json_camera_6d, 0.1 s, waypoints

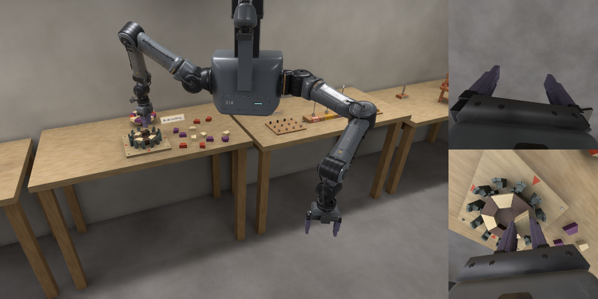R -448 -147 1833, 2 86 51, 35 -48 80, 29. L 373 313 1218, 2 86 52, 99 6 -13, 94. Base. Camera 1782, -2 -86 -51
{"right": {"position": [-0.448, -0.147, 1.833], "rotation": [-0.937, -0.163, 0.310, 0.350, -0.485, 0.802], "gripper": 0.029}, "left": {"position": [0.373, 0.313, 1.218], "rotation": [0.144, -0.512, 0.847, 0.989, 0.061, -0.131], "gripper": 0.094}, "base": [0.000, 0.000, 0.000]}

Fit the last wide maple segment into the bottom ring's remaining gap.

{"right": {"position": [-0.439, -0.143, 1.846], "rotation": [-0.917, -0.189, 0.351, 0.398, -0.475, 0.784], "gripper": 0.020}, "left": {"position": [0.373, 0.314, 1.218], "rotation": [0.144, -0.512, 0.847, 0.989, 0.060, -0.132], "gripper": 0.094}, "base": [0.000, 0.000, -0.001]}
